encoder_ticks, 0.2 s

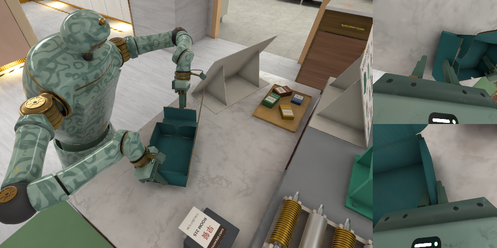R joints 115 62 -90 127 88 -87 86, 604 -241 24, 50 7 -87, 14 -99 0, 12. L joints 121 43 -83 115 123 -89 108, 560 91 84, 11 -37 -92, 12 -92 38, 40. Torso joints 53. Base. Camera 799 -592 702, -22 67 -71, 95 31 0
3356,2756,1021,3491,3044,1061,3025,12,3425,2532,1099,3360,3450,1033,3273,40,53,0,0,2048

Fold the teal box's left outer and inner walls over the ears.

3338,2760,1016,3499,3001,1078,3032,12,3443,2476,1104,3327,3453,1040,3298,46,52,0,0,2048
